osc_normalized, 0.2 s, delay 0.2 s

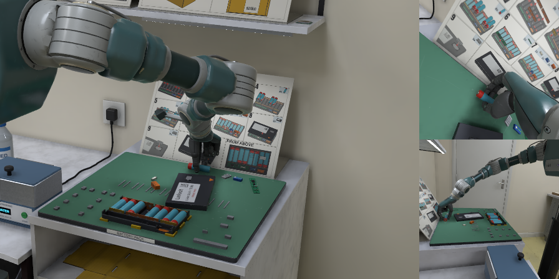R 662 -139 26, -1 0 -100, 99 10 -1, 14, tips 15 33 124, 23 62 125, 6 61 125, -10 40 61, -21 39 55. Base. Camera -780 -726 677, 88 34 -34, 37 -93 4

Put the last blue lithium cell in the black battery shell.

[-0.030, 0.002, 0.111, -0.012, 0.010, 0.041, 1.00, 0.000, 0.000, 0.000, -0.002, -0.010, -0.002, 0.000, 0.000, 0.000, 0.001, 0.005, -0.015, -0.002, 0.006, -0.007, 0.000, 0.000, 0.000]
